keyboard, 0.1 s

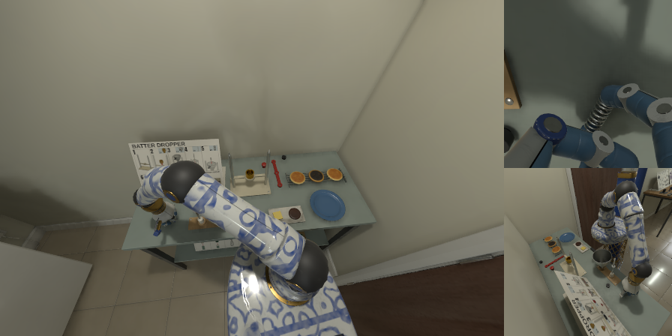R -375 782 309, 2 100 6, -90 -1 44, 37, tips 0 28 102, 18 11 148, -26 16 149. Base. Camera 805, 0 78 63, 100 0 0

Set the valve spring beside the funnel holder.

> f3 x3
